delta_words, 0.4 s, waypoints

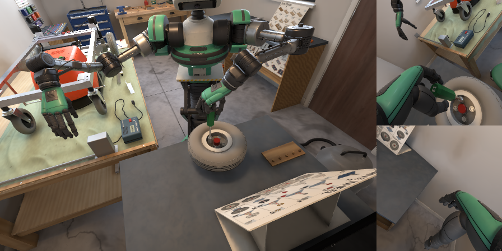R -448 408 471, 0 100 0, 39 0 -92, 95, tips 15 -8 124, 21 102 126, 4 102 125, -12 103 122, -27 100 104. L 57 431 522, 1 100 0, 100 -1 -3, 39, tips 15 -20 124, 24 -73 125, 6 -74 125, -10 -40 66, -21 -39 60. Base. Camera 690, -5 69 73, 100 7 0

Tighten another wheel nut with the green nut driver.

R left 1 open 1t500499500i500501499m500500500l500501499 L left 1 away 1 ccw 45 tipleft 1t500500500i500500500m500500500r500500500l500500499 B500500500
